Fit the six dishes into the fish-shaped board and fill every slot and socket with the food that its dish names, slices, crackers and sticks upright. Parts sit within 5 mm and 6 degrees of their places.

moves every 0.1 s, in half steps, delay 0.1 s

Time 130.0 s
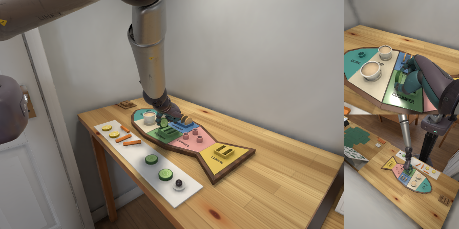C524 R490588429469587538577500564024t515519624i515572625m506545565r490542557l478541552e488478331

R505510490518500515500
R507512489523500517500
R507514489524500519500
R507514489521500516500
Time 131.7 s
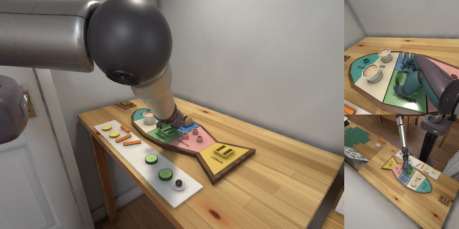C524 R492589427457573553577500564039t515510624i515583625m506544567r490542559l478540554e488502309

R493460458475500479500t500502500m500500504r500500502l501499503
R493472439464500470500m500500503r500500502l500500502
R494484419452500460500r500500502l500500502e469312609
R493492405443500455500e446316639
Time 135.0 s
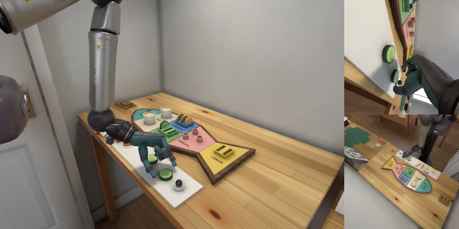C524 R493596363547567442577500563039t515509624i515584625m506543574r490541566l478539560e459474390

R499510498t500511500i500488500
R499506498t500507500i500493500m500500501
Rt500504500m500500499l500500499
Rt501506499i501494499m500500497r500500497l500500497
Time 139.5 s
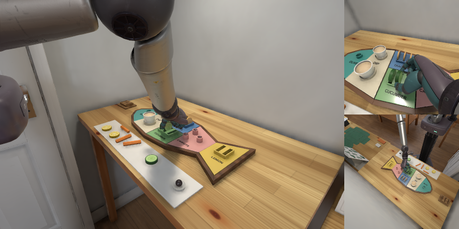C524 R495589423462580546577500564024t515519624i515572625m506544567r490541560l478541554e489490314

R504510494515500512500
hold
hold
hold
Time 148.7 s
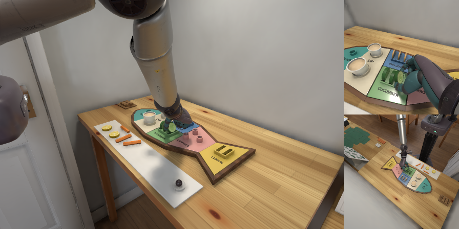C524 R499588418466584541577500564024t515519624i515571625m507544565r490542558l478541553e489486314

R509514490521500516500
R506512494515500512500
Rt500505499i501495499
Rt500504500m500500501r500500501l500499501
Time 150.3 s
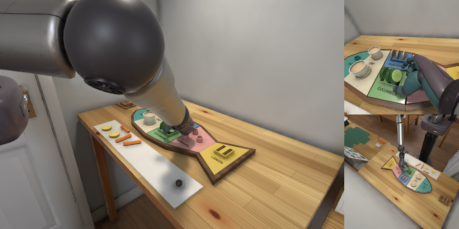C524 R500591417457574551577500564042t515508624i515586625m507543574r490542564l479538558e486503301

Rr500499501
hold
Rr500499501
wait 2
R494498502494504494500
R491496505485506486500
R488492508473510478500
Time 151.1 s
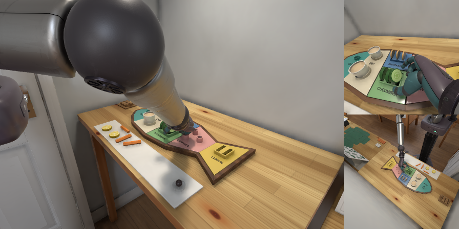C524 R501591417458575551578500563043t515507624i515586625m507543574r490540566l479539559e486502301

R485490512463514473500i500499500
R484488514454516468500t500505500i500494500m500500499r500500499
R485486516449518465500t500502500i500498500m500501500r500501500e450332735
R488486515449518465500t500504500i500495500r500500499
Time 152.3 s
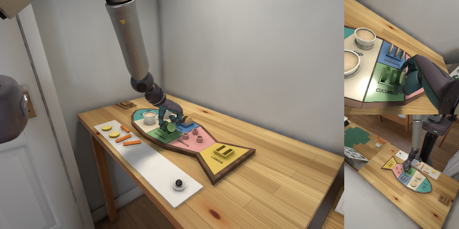C524 R497589420497600505589500546033t515513624i515580625m506543574r490540566l479539559e466455370

Rt500505500i500495500r500500501
Rt500504500i500496500
Rt500499500i500499500m500500499
Rt500504499i500496499m500500498r500500499
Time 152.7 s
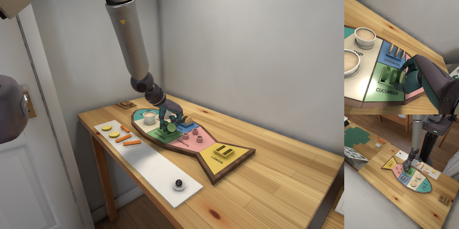C524 R497589420497600505589500546025t515519625i515575625m506543575r490540566l479539559e466455370

R499498498t500507499i500494499m500500497r500500497l501500497
Rm500500497
Rt500507499i500494499m500500497r500500497
Ri501493499m500500497r500500497l500500498
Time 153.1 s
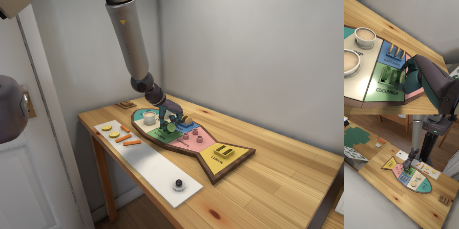C524 R497589420497600505589500547023t515520624i515574625m506544572r490540564l479539557e466455370

Rt500507499m500500497r500500497l500500498
Rm500500497r500500497l500500498
hold
Rt501507499m500500497r500501498l500501498
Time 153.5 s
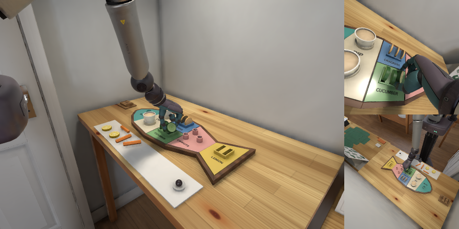C524 R497589420497600505589500547023t515521624i515574625m506544568r491540560l479539554e466455370

hold
R501498496
Rm500501499r499501499l500501499
hold
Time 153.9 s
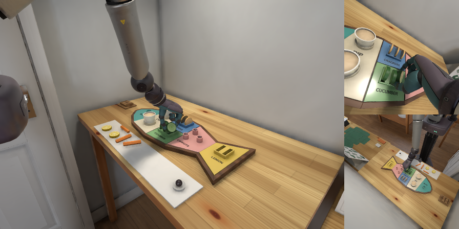C524 R497589420497600505589500547023t515521624i515574625m506544565r491541559l479540553e466455370

hold
R501498496508492505500r500501499
R502498493517482513500
R503496490526474518500
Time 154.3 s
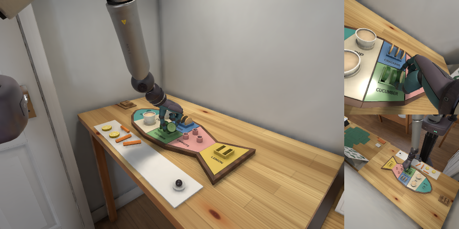C524 R497588420495600507587500549023t515521624i515574625m506545565r490542558l478541552e467455369

R505496490530474519500
R505496490531476521500
R507496491532480523500
R509498490532488523500
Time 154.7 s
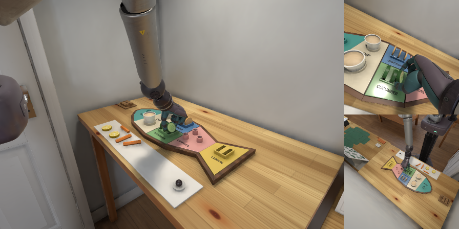C524 R497588419482596522579501561023t515521624i515574625m506545565r490542557l478541552e481463346

R509500490532494523500
R509504488529498521500
R509506488526500520500
R507510489523500517500
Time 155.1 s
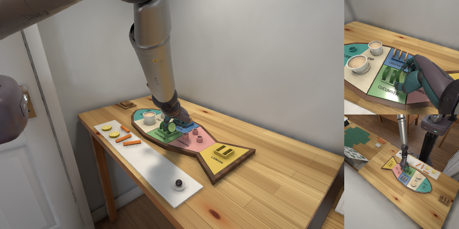C524 R498588418468587537576501565023t517521624i515574625m506545565r490542557l478541552e488478321

R507512491521500516500
R505516492518500515500t498507499
R505514492518502515500
R502510493
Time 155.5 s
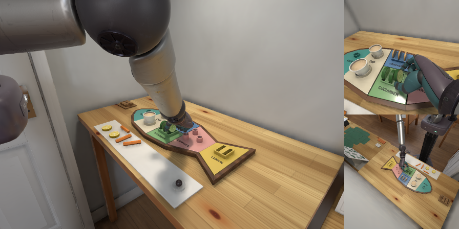C524 R499590417460579547576500565023t516521624i516574625m506545565r490542557l478541552e488494307

R501504496t499506499i500495500
R499500498503500501500t500503500i500497500m500500501r500500501l500500501
Rm500500502r500500502l501499502
hold
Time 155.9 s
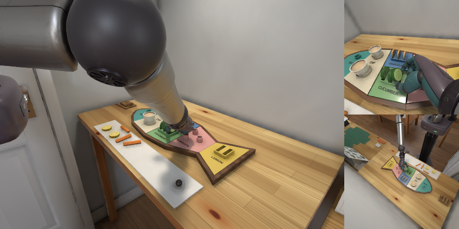C524 R500591417458575550577500564022t515522624i515573625m506545565r490542558l478541552e487501302

Rl500500501
Rt500501500i500499500m500500499r500500499l500501499
Rt500499500i500501500
Rt500497500i500503500l500500499
Rt500495500i500505500
Rt500488500i500512500m500499504r500499503l500498502
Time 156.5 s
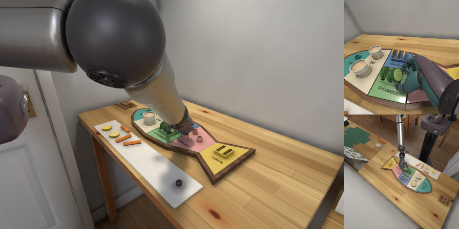C524 R500591417458575550577500564024t514520625i515575625m506545566r490542558l478541553e486502302

Ri500509500m500500506r500498503l501498503
Rt501493500m500500506r500498504l500499502
Rm500500505r500499503l500500502
hold
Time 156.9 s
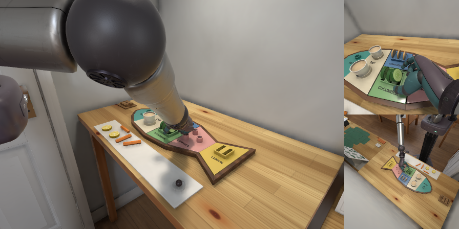C524 R500591417458575550577500564040t514509625i515585625m506544571r490540561l478539555e486502302

Rr500500502l501500502
Rr500500502
Rl500500502
Rr500501502l500500502
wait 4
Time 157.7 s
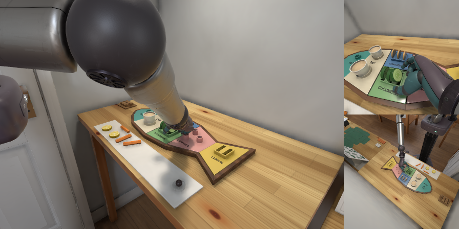C524 R500591417458575550577500564041t515508625i515585625m506544574r490540566l479539559e486502302

R496500501
hold
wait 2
R496496501494500494500t500499500i500499500
R495494504485500488500t500504500i500495500m500500499r500500499
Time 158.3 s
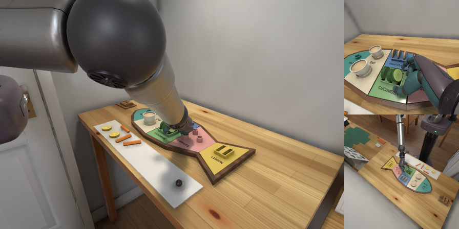C524 R500591417458575550577500564041t515508625i515585625m506544574r490540566l479539559e487502302

R492492507475500479500t500499500i500499500m500500501r499500500
R489494510466500472500t500504500i500496500m500500499r500500499
R486492514457500464500t500499500i500502500m500500501r500500501
R486490514451500458500r501500500
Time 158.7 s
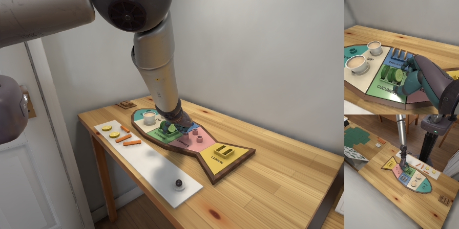C524 R499591418468587538576500564037t515510625i515582625m506544574r490540566l479539559e489488314

R486488515448502457500r500500501
R490486514448502457500e390378737
R492486513454502459500e377416708
R493490509460502466500e374448677
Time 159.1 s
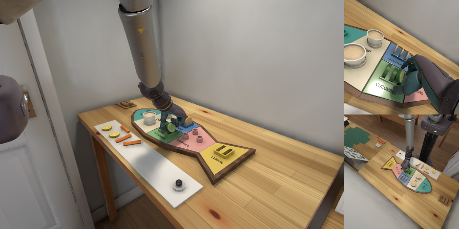C524 R497590420491599510577501564039t515509625i515584625m506544574r490540567l479539559e479461352

R492494507467500474500r500500499e389472640
R494494506475500479500t500503500i500497500
R497496503485500486500i500496500m500500499
Ri500498500m499500500
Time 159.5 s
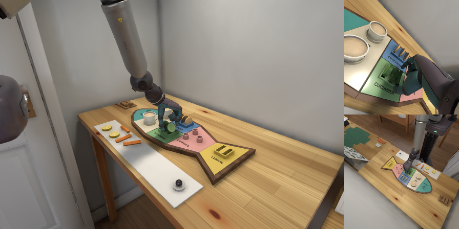C524 R497589421507599492577500564038t515510625i515582625m506544574r490540566l479539559e460454377

Rt500502500i500497500m500500499
Ri500496500m500500501
Rt500510500i500490500
Rt500511500i500495500
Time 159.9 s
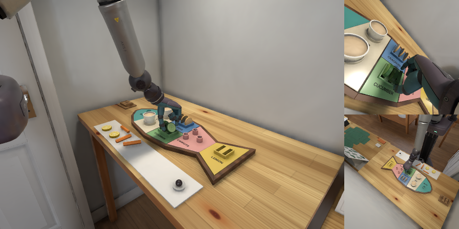C524 R497589421509599490577500563033t515513625i515578625m506544574r490540566l479539559e456454381

Ri500495500
Rt500500499
Rt500502499i501491499m500500498r500500499l500500499
Rt500504499i501490498m500500497r500500497l501500497
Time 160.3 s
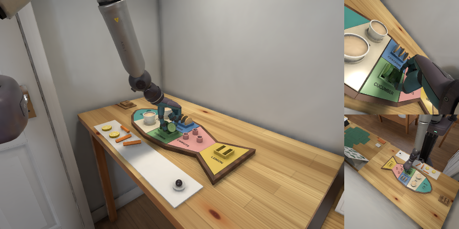C524 R497589421509599489577500564025t515519625i515574626m506544575r490540566l479539559e456454381

Rt501508499i501491498m500500497
Rm500500497r500500497
Rt500509499i500494499m500500497r500500497l500500498
Rm500500497l500500498
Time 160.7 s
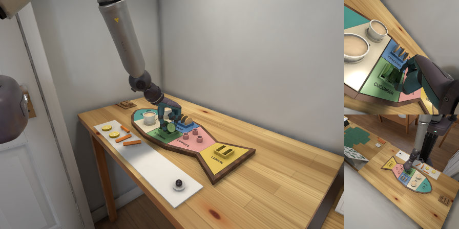C524 R497589421509599489577500564024t515518624i515571625m506544571r490540563l479539556e456454381

Rm500500497r500500497l500500498
hold
Rt501508499i501493499m500500497r500501498l500501498
hold
R501498496
Rm500501499r499501499l500501499
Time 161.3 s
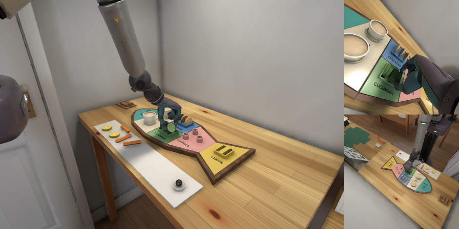C524 R497589421509599489577500564024t515519625i515572625m506544566r490541559l479540553e456454381

hold
hold
R502496493509500507500
R504494492518502515500
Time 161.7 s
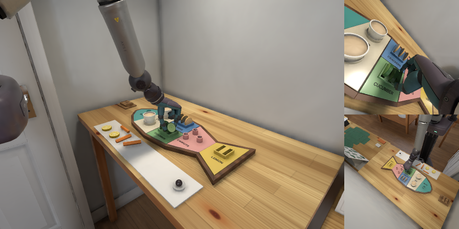C524 R497589420509599490577500564024t516519625i515572625m506545565r490542558l478541552e456454381

R507492489525502523500
R505492490528500526500
R505494490530500523500
R505494490526500520500
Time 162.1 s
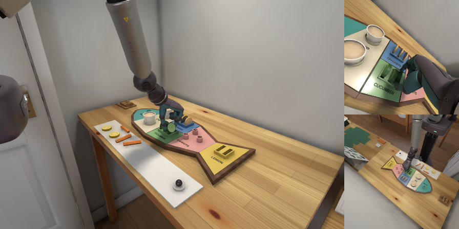C524 R497588420498600501578501563024t516519625i515572625m506545565r490542558l478541552e468455367

R504496492521500516500
R502496495514500510500
R501498497508500505500
hold
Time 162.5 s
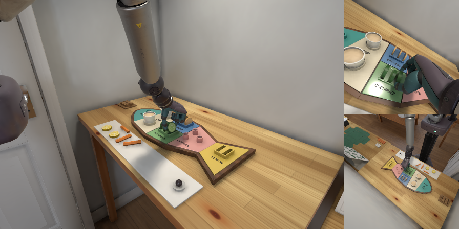C524 R498587419488598514578500563024t516519625i515572625m506545565r490542558l478541552e478459351

hold
hold
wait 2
R496500499
hold
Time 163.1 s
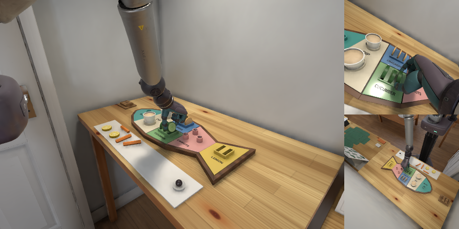C524 R498587419487598516578500563024t516519625i515572625m506545565r490542558l478541552e479460349

hold
hold
R499502496
R499504496
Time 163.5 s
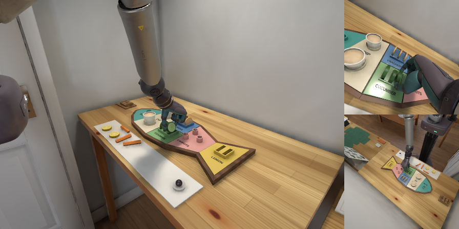C524 R498587419487598516578500563024t516519625i515572625m506545565r490542558l478541552e479460349

R501506496504500505500
R502504495509500507500
R505506492515500512500
R507506489518500515500
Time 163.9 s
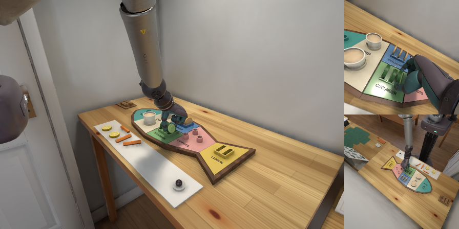C524 R498589419484597519578501563024t515519625i515572625m506545565r490542558l478541552e481462346

R507508489521500516500
R505508490520500514500
R504508492518500515500
R505506492517500511500
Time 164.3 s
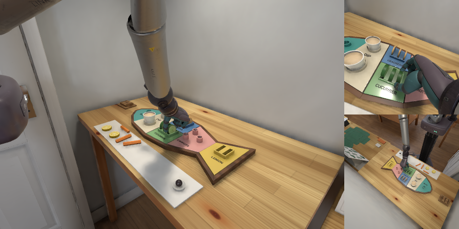C524 R499590418475592529577501563024t516519625i515572625m506545565r490542558l478541552e487472331

R504504494512500509500
R501502496
hold
hold
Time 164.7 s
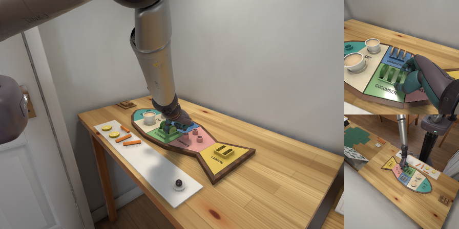C524 R499591417471589535577500563024t516519625i515572625m506545565r490542558l478541552e488480321

Rt500506499i501494499
R498498501t500502500i500498500
R498496501t500499500i500501500
R498492501t500497500i500503500
R497488499t500495500i500505500
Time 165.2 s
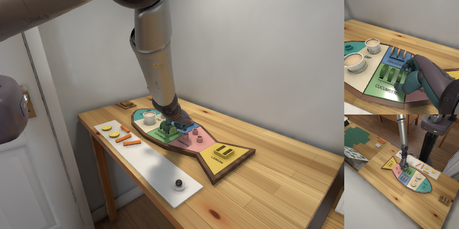C524 R499590417471589535577500563025t515518625i515572626m506545565r490542558l478541552e488480321

R497480499t500499500i500503500m500499502r500500502l500500502
R492458501497498497500t500492500i500510500m500499505l500500503
R479438506494496494500t500494500i500508500m500500506r501497504l500500503
R443438518481490483500t500495500m500500506r501498504l501498505
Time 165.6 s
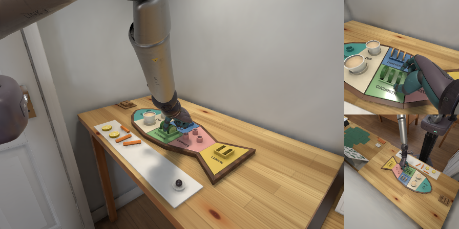C524 R499587417471589535577500563032t515514625i515578626m506544567r490541559l478541554e488476321

R407452531469484473500m500500504l501498503
R377470542459478464500m500500503r500500502l501499503e397368705
R366482546457476456500r500500502e375398709
R362492543458476454500m500500501l500500502e368432690
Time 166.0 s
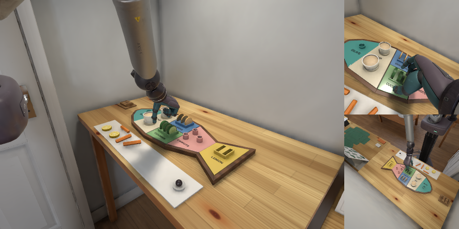C524 R487579421481596519572500570040t515509625i515584626m506544573r491539563l479539558e477455344

R362496541459474451500e360458673
R361500539458474449500r499501501e347478661
R357502541460474447500e337498650
R355502539461474446500
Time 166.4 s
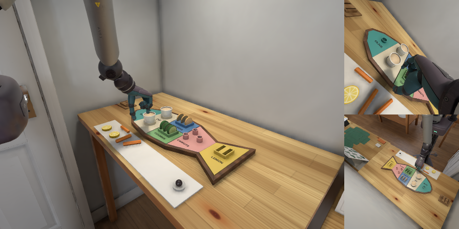C524 R464578428509599494561500580040t515509625i515584626m506544574r490539565l479539560e454445375

R355502539465474445500
R358504536467474444500
R364506534470476445500
R382510527476480451500
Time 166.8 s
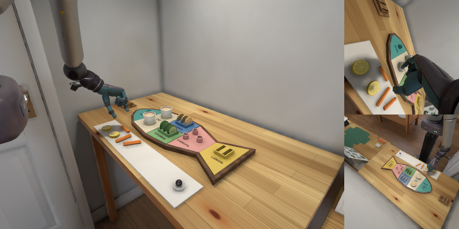C524 R441578435542588478547500588040t515509625i515584626m506544574r490540566l479539560e426449396

R404518522481484460500
R433530514488488472500
R457542509493492481500
R476548504497494491500
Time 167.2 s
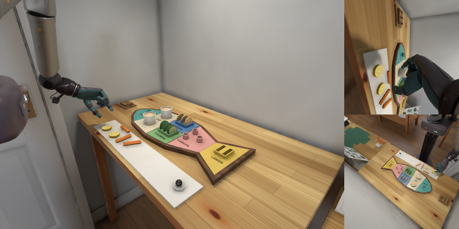C524 R423581440566570473538500593040t515509625i515584626m506544574r490540566l479539560e407460406

R487550500
R496536499
hold
hold
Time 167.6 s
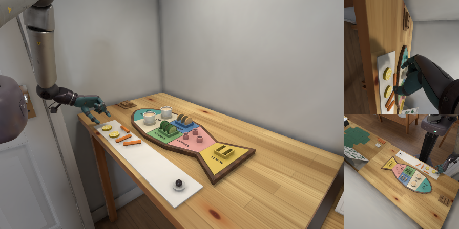C524 R420589440569567474535500594040t515509625i515584626m506544574r490540566l479539560e402469409

hold
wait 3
R501496496
hold
hold
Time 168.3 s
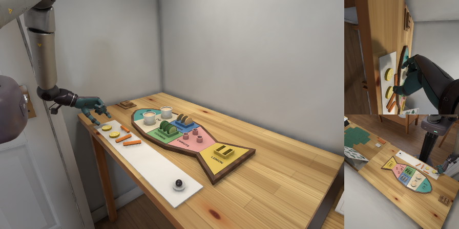C524 R420589441569567474535500594040t515509625i515584626m506544574r490540566l479539560e402469409

hold
R502518499501500497500
R502538499
R502548499
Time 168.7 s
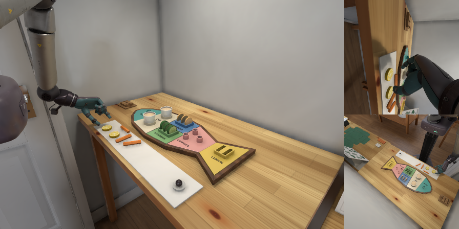C524 R421590440569567474535500594040t515509625i515584626m506544574r490540566l479539560e402470410

R501544497t500503500i500497500
R501530497i500496500m500500499l500500499
R501518496t500503500i500496500m500500501l501500500
R499510496t500510500i500489500m500500501
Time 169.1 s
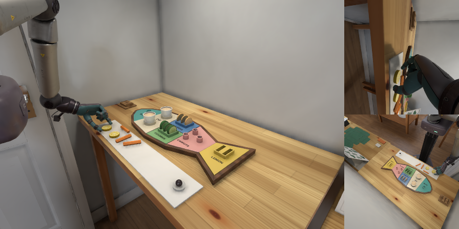C524 R421598441570566474535500594036t515511625i515581626m506544574r490540566l478539560e401477412

Rt500510500i500490500
R499502498t500510500i500494500
Rt501499500
Rt501503499i501494499m500500498r500500499l500500499
Rt501505498i501491498m500500497r500500497l500500497
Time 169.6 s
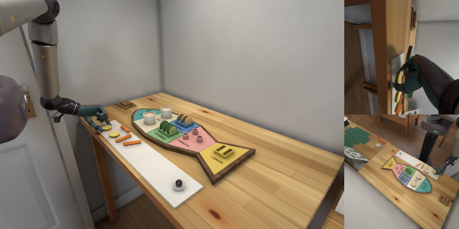C524 R421599441570567474535500594026t514518625i515574626m506544575r490540566l479539560e401478412

Rm500500497
Rt501508499i500492499m500500497r500500497
R499494496m500500497r500500497l501500498
R501484496m500500497l501501498
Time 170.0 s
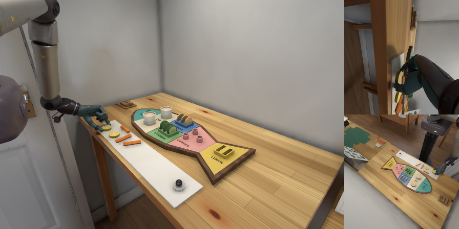C524 R421599441570567474535500594024t514518624i515571625m506544571r490540562l479539557e401479412

R503460497t501505500i501495499m500500497r500501497l501501498
R511438494501502502500t500504500m500500497l500501498
R536424483504504511500m500500499r500501499l500500499
R568422469507508519500r500501500
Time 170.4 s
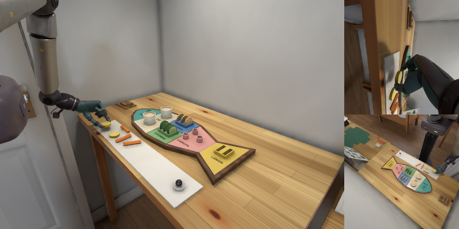C524 R422592440569567474536500593024t515518624i515571625m506544567r490541559l479541554e402473411

R599440456511512526500i500496499r500501501
R616462450513514531500
R625480445516516533500
R626486442517516534500e617448437
